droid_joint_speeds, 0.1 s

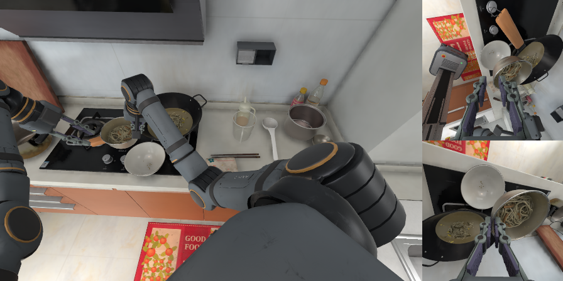R joints 32 -8 92 -1 -102 37, 625 -146 1075, 38 12 -92, 50 80 31, 4. L joints 68 -12 37 21 -105 -127, 652 5 1131, -8 -41 -91, 61 -74 28, 26. Torso joints 843. Camera 114 -50 1570, 46 -42 -79, -67 -74 0

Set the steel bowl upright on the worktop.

[-0.70, 0.24, 0.86, 0.10, -0.05, 0.45, 1.00, 0.01, 0.00, -0.02, 0.00, 0.01, -0.01, 0.75, 0.000]
